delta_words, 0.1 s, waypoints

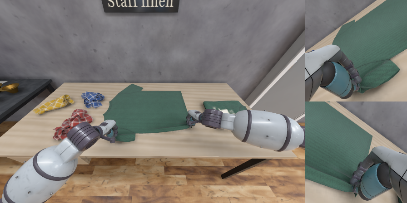R 267 617 423, 0 100 2, -1 -2 100, 0, tips 21 53 152, 32 66 154, 6 66 153. L -238 582 314, 0 100 2, 0 2 -100, 0, tips 20 -56 150, 29 -68 154, 5 -67 153. Base. Head 0 43. Camera 1451, 0 68 73, 100 0 0

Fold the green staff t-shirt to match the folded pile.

R up 4 away 2 tipaway 0t505533484i497476488m501490495 L up 11 away 7 tipaway 1t506472486i500524489m501509495 B500500500 E500495
